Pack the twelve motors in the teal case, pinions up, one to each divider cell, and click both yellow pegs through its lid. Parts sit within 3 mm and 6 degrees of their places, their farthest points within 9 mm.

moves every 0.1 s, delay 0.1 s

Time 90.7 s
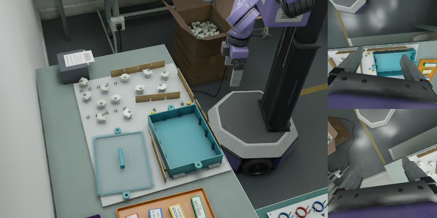C547 R546695591500600500504500400094e576610664 L559702476500600500504500400094e586608545

hold
B505500502
B516500509
B532501518
B546501525
L495503498 B556501529
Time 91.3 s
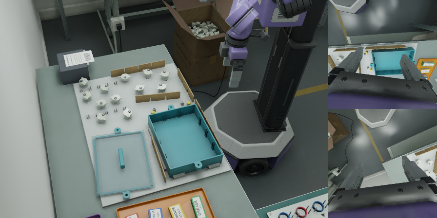C547 R537694586500600500509500400094e562610660 L555702472499600500509500400094e577608542

B560502531
B558502533
B551501528
B540501520
B526500514
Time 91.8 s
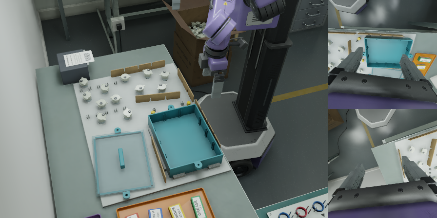C547 R510695573501600500519500402094e529610650 L539703461500600500519500402094e556608534

L502498502
hold
hold
hold
hold
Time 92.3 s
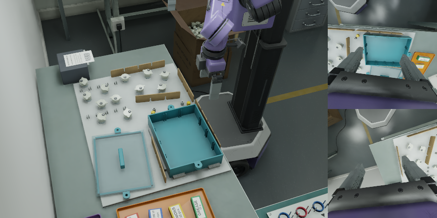C547 R509695572500600500520500402094e526610649 L539702461500600500520500402094e554608533

hold
hold
hold
R502499510 L495503509500499500460
R502500520 L485507519500499500460
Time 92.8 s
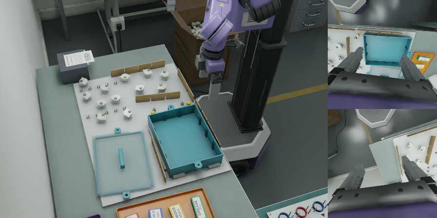C547 R508695572500600500520500402094e526610649 L539702461500600500520500402086e554608533

R501500534 L472513533500498500460
R502500546 L464517546500498500467
R503500554e509500551 L458520554e499504529
R505500555e505506555 L456522558500498500500e505500522
R504500548e500511552 L454523559e510496512
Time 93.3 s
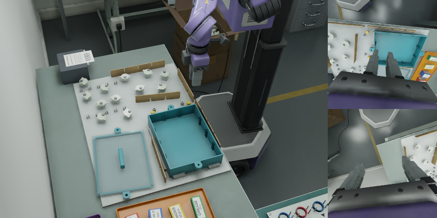C547 R509695590500600499520499402094e529609664 L524710479501600500523500403022e553610543

R503500537e499511541 L453523559500498500500e511494504
R501500523e499508526 L452523559e508495498
L452523560501498501500e503497493
R501500505 L452522560501498501500e497500490
L452522560501498501500e492503489
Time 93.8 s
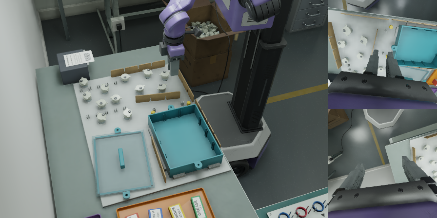C547 R510695598500600500520500402094e529612675 L508718499501600499525499403022e555609543

L451522560501498501500e486507488
L451523561e481510488
L451523561500498501500e477514489
L451523561500498501500e473518491
L451523560e470522492
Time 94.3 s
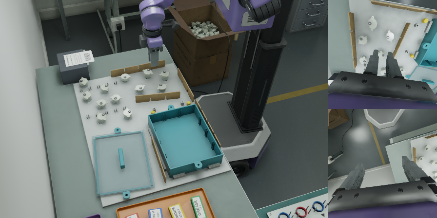C547 R510695598500600500520500402094e529612675 L491726521501600499527499404022e547613540

L452525559501498502500e467526495
L456532554501497502500e465532496
L462539547e464536495
L473541533501498501500e468535493
L483537520501498501500e475529495
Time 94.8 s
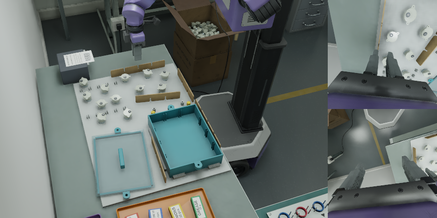C547 R510695598500600500520500402094e529612675 L475739541501600500530499405022e535624538

L491526509e484519496
Le492511498
R500500500
hold
hold
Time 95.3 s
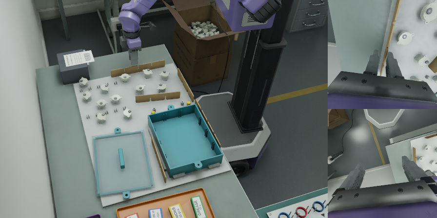C547 R510695598500600500520500402094e529612675 L473745544500600500531500405022e531629538

R500500500
L500501500
L499507500
L499515500
L499521500
L500522500
L500517500
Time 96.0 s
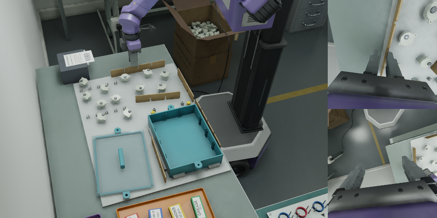C547 R510695598500600500520500402094e529612675 L473749544500600500531500405022e529632538

L500517499500500499478
L500517499500500499500
hold
hold
L502511492
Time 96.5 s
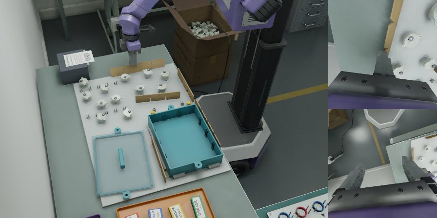C547 R510695599500600500520500402094e529613675 L473752545500600500531500405000e528634538

L500497495
L501483499
L501470502
L500461502
L500454500
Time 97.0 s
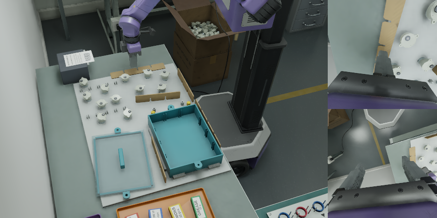C547 R510695598500600500520500402094e529613675 L473746544500600500531500405000e530630538

L501451497500498500500
L509456484500492500500
L519466469500484500500
L528479454500478499500
L533490444500475499500
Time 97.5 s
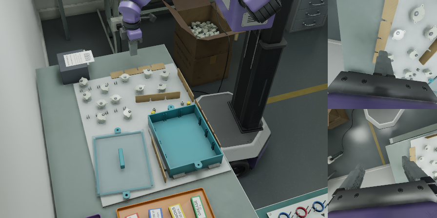C547 R510695598500600500520500402094e529613675 L475732539499600500539500408000e539620535

L536497438500473499500
L537500437500473500500
L538501437500473500500
L538501437500473500500
L538501437500473500500
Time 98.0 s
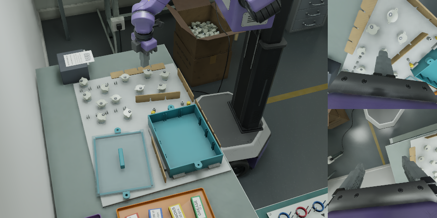C547 R510695598500600500520500402094e529613675 L489730515500600500568500427000e546614527

L538501436500473499500
L538501436500473499500
L538501436500472499500
L538502437499472500500
L537501437499473500500
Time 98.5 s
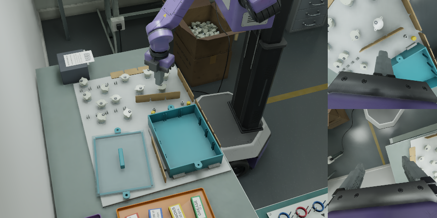C547 R510695598500600500520500402094e529613675 L503731491500600501590500456000e551612517

L538501437499473500500
L538501436500473499500
L538502436500473499500
L537503436499473499500
L537507438499473500500
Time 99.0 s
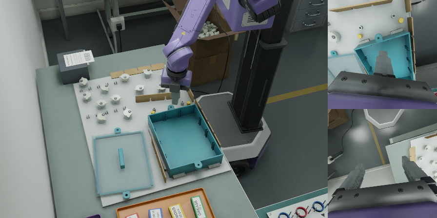C547 R510695598500600500520500402094e529613675 L516731467500600501599500490000e554614506

L534511442499473500500
L527518455499473500500
L519522469499474500500
L510518483499481500500
hold
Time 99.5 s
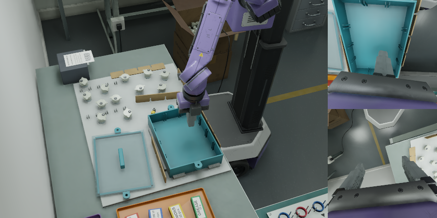C547 R510695598500600500520500402094e529613675 L527738448500600500596500527000e554619497

L502504498500495500500
hold
hold
hold
L495496507500505500540
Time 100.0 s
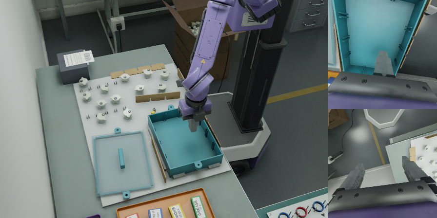C547 R510695598500600500520500402094e529612675 L528739447500600500595500531000e553620496

L490492516500510500540
L481491531500517500535
L475493543500522500500
L469496552500525500500
L467498556500526500500
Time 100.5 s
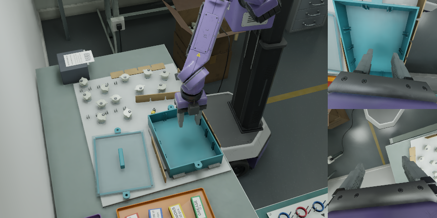C547 R510695598500600500520500402094e529612675 L522736456500600500599500515047e552617502

L466499558500527500500
L466500559500527500500
L466500559500527500500
L466500560500527500500
L465500559500527500500
